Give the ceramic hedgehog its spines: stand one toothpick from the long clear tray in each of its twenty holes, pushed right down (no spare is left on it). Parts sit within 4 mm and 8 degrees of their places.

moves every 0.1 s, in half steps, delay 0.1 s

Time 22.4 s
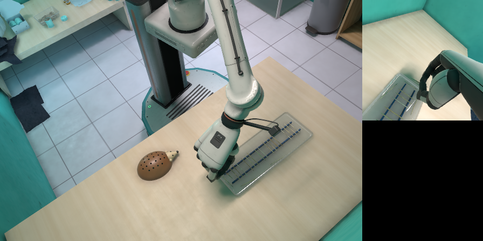C556 R509727349505600503427506432000t525559655i527574656m509564589r485560579l469559573e504601455

R418464520528490526500
R417470522526492525500
R418472520526492525500
R418476520528492526500
R418478520528490526500
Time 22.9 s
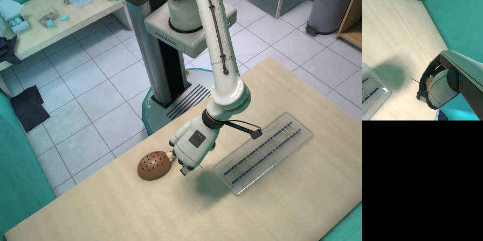C556 R487718355482595526431507428000t525559655i527574656m509564589r485560579l469559573e500601454

R420480521526490525500
R420482521525492527500
R420486521527492528500
R421488519527490528500
R423492520527490528500
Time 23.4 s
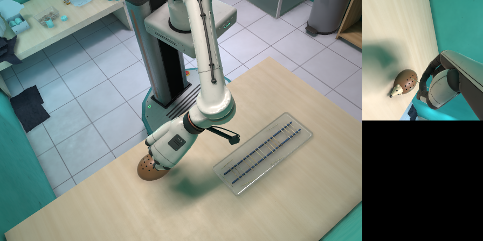C556 R463712361459579546436510424000t525559655i527574656m509564589r485560579l469559573e496604449

R424496522525490527500
R425502520526492525500
R430508518526492525500
R449522514521492521500
R471532511515494516500
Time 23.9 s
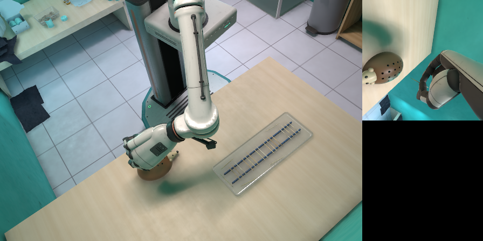C556 R442711366440555558439515422000t525559655i527574656m509564589r485560579l469559573e492611444

R486524507508496510500i503482488r500501500
Rt503518489i503485491m500499501
Rt502515491i502487493m500499502r500500501
Rt502512493i502490495m500499503r500500502l501499501
Rt502509494i501493496m500499504r500499503l501499502
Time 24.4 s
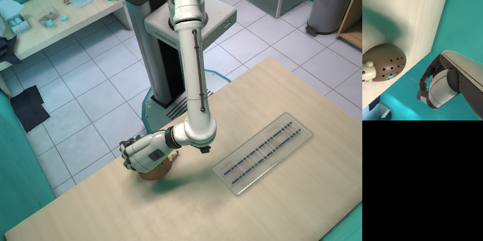C556 R437715367434546560440516422000t524560655i527573656m509563589r486561580l469559573e492615441

R502502501t501506496i500496498m500499504r500499504l501498503
R502506501t500504497i499499499m500499505r500499504l501498504
R502508501m500500505r500499504l501499504
R503508499497500501500m500500505r500499504l501499504
R504508500
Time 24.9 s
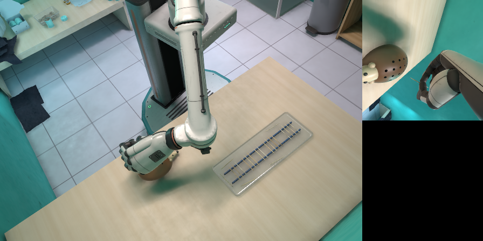C556 R438717367434546560440516422000t524559655i527574656m509562596r486559585l470557577e492616440

R504508500r500499502
R502508501m499500501l500500501
R502508501
R504508502
R504506500
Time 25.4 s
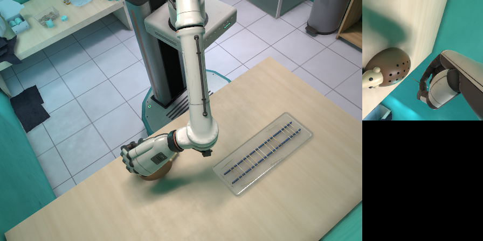C556 R438720366434546559440515422000t524560654i527574656m509562599r486558589l470556580e493618439

R504508502
R502508501
R502506501
R502502501497500501500
R501502503
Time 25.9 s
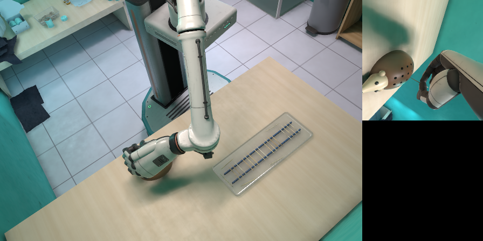C556 R439722366434546559440515421000t524560654i527574656m509562600r486558589l470556581e493620438

R501502503
R501502503
R504502502
R504504502
R504506502
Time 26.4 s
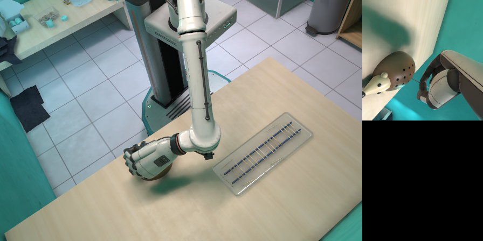C556 R440723366434547559440514421000t524559655i527574656m509562600r486558589l470556581e494621437

R502506501t501505497i500497500
R502504501
R504504502t502506496i501496499m500500499r500501499l501500499
R504506502
R504506502t502508495i501495498m500500499r500501498l500501498
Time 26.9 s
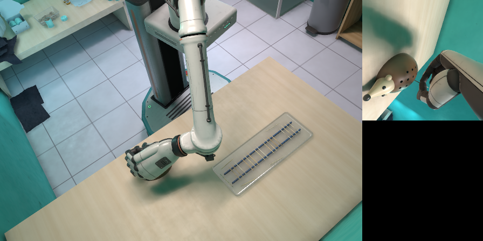C556 R440725365434547559440514421000t524559655i527573656m509562599r486558589l470556580e494622436

R504506502
R504506502t502509494m500500499
R504506502t502510494i501494497m500500498
R502502501500500500500
R501498503t502511493i501493496r500500499l501500499
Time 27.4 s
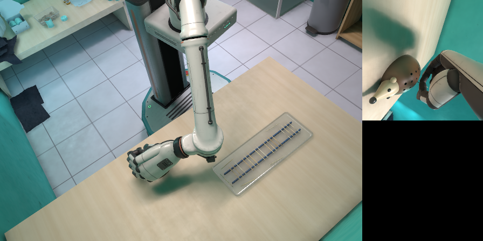C556 R441727365434546559440514421000t524559655i527573656m509562598r486559587l469557579e495623436

hold
Rt502512492i501492495m500501499r499500498
Rt502509494i500494497
Rt502508495i500496498r499500500
hold
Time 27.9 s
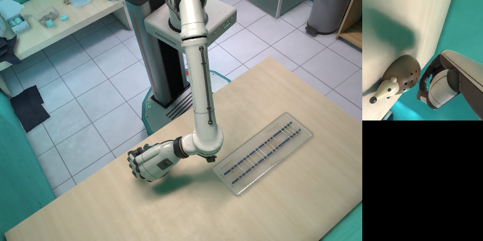C556 R441727365434546559440515421000t524559655i527573656m509563596r486558585l470557578e495623436

Rt501504497i500498499
Rt500500499i500499500
Rt500499500i500501500
Rt500498500i500502500
Rt500498500i499503500
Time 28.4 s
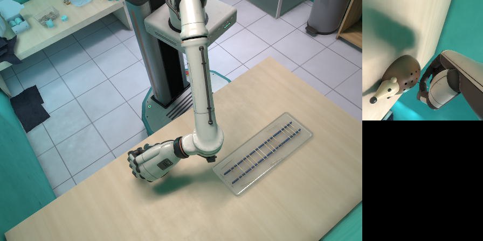C556 R441727365434546559440515421000t524558655i527573656m509563596r485558586l470557578e495623436

Rt500497500i499504500
Rt500495500i499505500m500500503r500500503l500500502
Ri499505500r501498504
Rm500501505r500499506l500500504
Ri500501501m500500503r500499504
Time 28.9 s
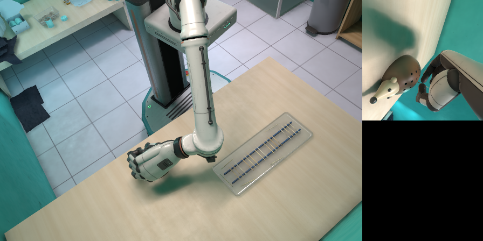C556 R441727365434546559440515421000t524553655i526580656m509563598r486557589l469557579e495623436

Rm500500503r500500503
Rm500500503r500500502l500499502
R498494504m500500503
R497490503
R494482504m500499502r500500501l501499501
R490470507
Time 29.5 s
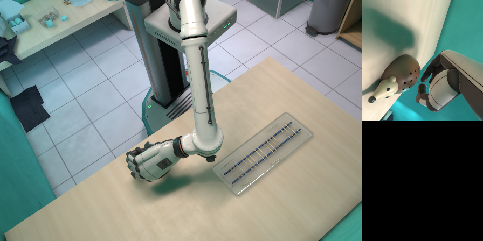C556 R441727365434546559440514421000t524552655i526581657m509563603r486557593l469556583e494623436

R486462507
R483460508m500500501l501500501
R500462504495502496500t500495500i499505500
R530462496487502490500t500489500i498511499
R559468487478504486500t500484501i498516499
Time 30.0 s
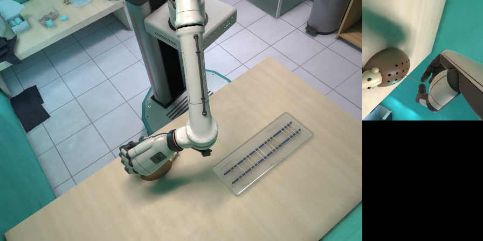C556 R438718366435548559440514421000t524552655i526581657m509562605r486557594l470555585e493616440

R575480481473504481500t499483503i498517502
R583490478470504480500t495483512i497517513
R584496479468504479500
R586500480469504477500t497495507
R589500479469504477500t501499502
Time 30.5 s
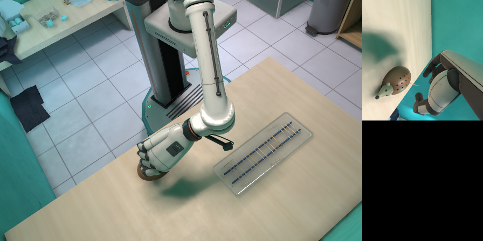C556 R459715360446571545439504421036t520527665i522607668m509562605r486557594l470555585e498608446

R589504479469506477500
R585508482469506477500t501499501
R586510480469504477500
R588512481469504477500
R585516482469504477500
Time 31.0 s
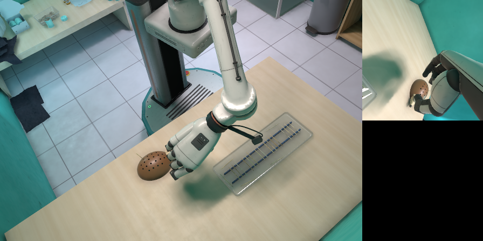C556 R484718352464591523436494424038t521525668i521608669m509562605r486557594l470555585e504604451

R588518481469504477500
R586520480471502478500
R581526482472502479500
R568532487475504482500
R549534489482502487500
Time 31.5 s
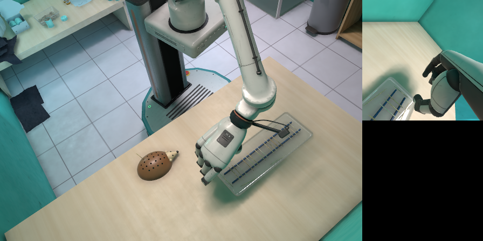C556 R509724345483599497431487429038t521525668i521608669m509562605r486557594l470555585e510604453

R529526494489500491500
R512512499
hold
hold
hold
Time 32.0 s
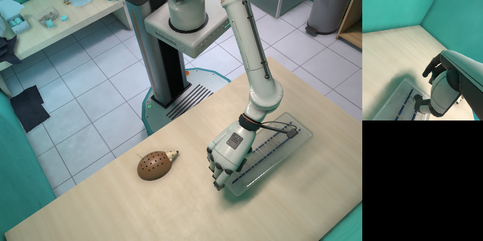C556 R516730343490599488429485431038t521525668i521608669m509562605r486557594l470555585e513606452

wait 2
R498502504
R498506504
R498510504
R499510502
R499510502
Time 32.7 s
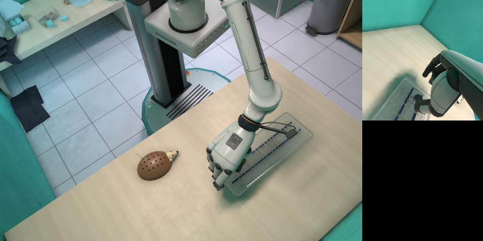C556 R516732343490599489429485431038t521525668i521608669m509562605r486557594l470555585e513607452

R498508504
R498506504
R498506504
R499504502
R499502502
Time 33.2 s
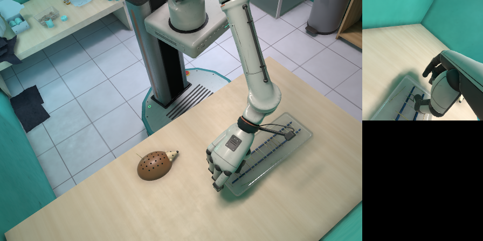C556 R516734343490599488430485431038t521525668i521608669m509562605r486557594l470555585e513608451

R499502502
R499502502
R499502502
R499502502
R499502502
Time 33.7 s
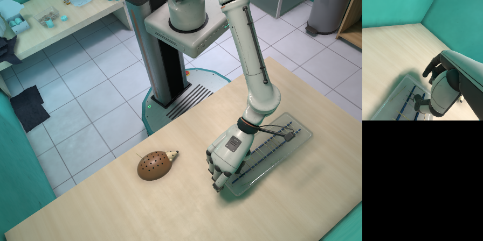C556 R516735343490599488430485431038t521525668i521608669m509562605r486557594l470555585e513608450

R499498502t501499500
hold
hold
hold
hold
